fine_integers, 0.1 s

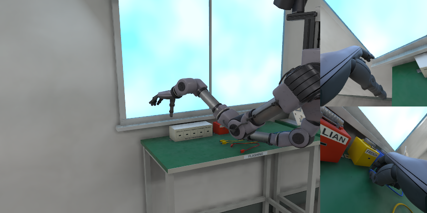R 576 -361 1, 20 -42 -89, 31 -83 46, 14, tips 25 57 117, 24 86 125, 5 85 125, -11 33 67, -26 31 62. L 749 172 234, 40 0 -91, -91 0 -40, 96, tips 15 12 123, 26 -105 124, 5 -106 125, -16 -106 122, -40 -102 103. Base. Camera -297 1179 555, 71 -67 -21, -69 -72 -4
57607,-36139,113,26255,4819,1671,1376,2455,5672,11674,2401,8562,12545,500,8533,12508,-1060,3256,6702,-2570,3143,6212,74875,17250,23427,-19901,19932,-4197,9600,1505,1199,12309,2592,-10543,12444,500,-10620,12530,-1612,-10633,12168,-3972,-10202,10318,0,0,0

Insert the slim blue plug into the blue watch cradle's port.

57604,-36160,82,26263,4806,1666,1794,2503,5214,11822,2424,8617,12513,500,8553,12510,-1088,3236,6668,-2534,3132,6210,74849,17255,23415,-19901,19931,-4197,9600,1500,1198,12308,2592,-10543,12443,500,-10620,12530,-1612,-10633,12168,-3972,-10202,10318,0,3,-2
